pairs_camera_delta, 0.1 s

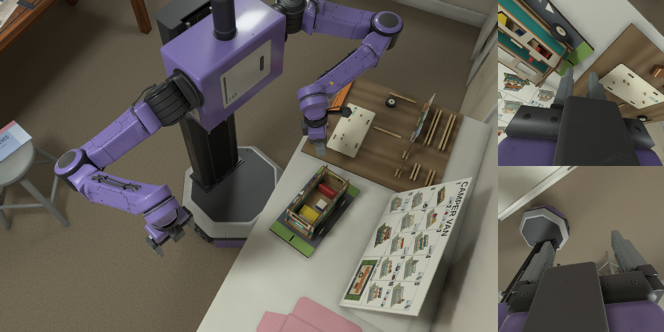R -192 185 1128, 3 49 87, -71 62 -33, 94. L 227 -56 1363, 24 63 74, 12 -78 62, 26. Base. Camera 1298, -3 -49 -87

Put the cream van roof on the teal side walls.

R: rotation rx=+0.0 ry=+0.0 rz=+0.0 | L: position x=+22 y=-17 z=+18 rotation rx=+7.7 ry=+12.6 rz=+19.7 | base forward=+0 left=+0 turn_left=+0.0
